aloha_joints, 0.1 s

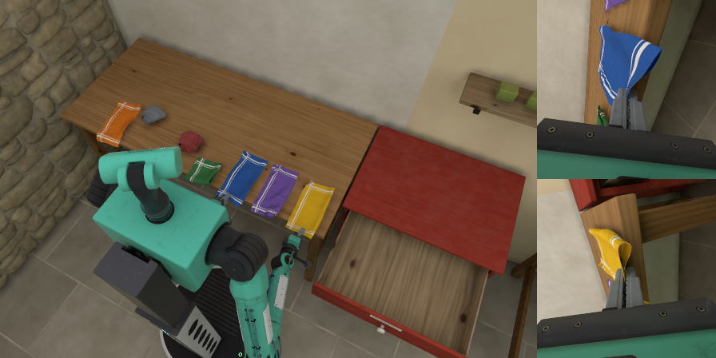R joints -31 20 -10 113 -41 -19 148, 427 -282 813, 92 0 -39, -39 0 -92, 2. L joints 29 31 -101 106 -46 -86 19, 430 95 812, 94 0 -34, -34 -2 -94, 2. Torso joints 765. Base. Camera -223 -525 2385, 45 27 -85, 47 -88 -4
[0.504, 0.545, -1.757, 1.851, -0.804, -1.500, 0.327, 0.02, -0.547, 0.344, -0.173, 1.966, -0.719, -0.332, 2.576, 0.02, 0.765, 0.000, 0.000, 0.000]

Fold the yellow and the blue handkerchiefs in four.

[0.502, 0.564, -1.743, 1.924, -0.732, -1.510, 0.274, 0.00, -0.580, 0.382, -0.187, 2.022, -0.677, -0.385, 2.561, 0.00, 0.766, 0.000, 0.000, 0.000]
